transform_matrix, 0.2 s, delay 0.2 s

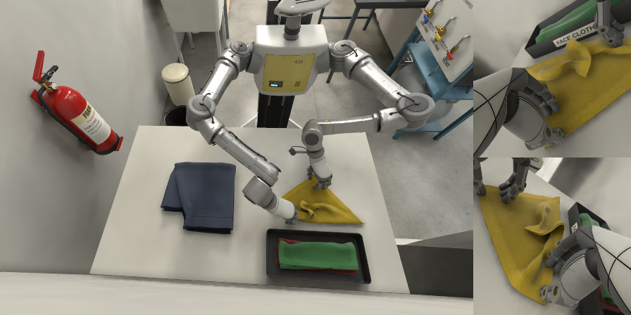R 740 -26 19, 1 3 -100, 28 96 3, 29, tips 15 28 134, 25 73 135, 6 73 135, -11 74 131. L 599 112 18, 2 1 -100, -86 -51 -2, 26, tips 15 -29 134, 25 -71 135, 7 -71 135, -11 -72 131. Base. Camera 984 -165 919, -48 -6 -87, -5 100 -4
right matrix: -0.959 0.284 0.011 0.740 0.285 0.958 0.029 -0.026 -0.002 0.031 -1.000 0.019; gripper: 0.029; thumb: 0.015 0.028 0.134; index: 0.025 0.073 0.135; middle: 0.006 0.073 0.135; ring: -0.011 0.074 0.131
left matrix: 0.510 -0.860 0.019 0.599 -0.860 -0.510 0.014 0.112 -0.002 -0.023 -1.000 0.018; gripper: 0.026; thumb: 0.015 -0.029 0.134; index: 0.025 -0.071 0.135; middle: 0.007 -0.071 0.135; ring: -0.011 -0.072 0.131
base: 0.000 0.000 0.000

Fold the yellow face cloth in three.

right matrix: -0.958 0.286 0.011 0.741 0.286 0.958 0.029 -0.026 -0.002 0.031 -1.000 0.017; gripper: 0.005; thumb: 0.016 0.048 0.129; index: 0.024 0.064 0.132; middle: 0.006 0.068 0.133; ring: -0.011 0.069 0.131
left matrix: 0.510 -0.860 0.018 0.603 -0.860 -0.510 0.014 0.115 -0.003 -0.023 -1.000 0.016; gripper: 0.013; thumb: 0.015 -0.035 0.134; index: 0.025 -0.063 0.135; middle: 0.007 -0.063 0.135; ring: -0.011 -0.063 0.131
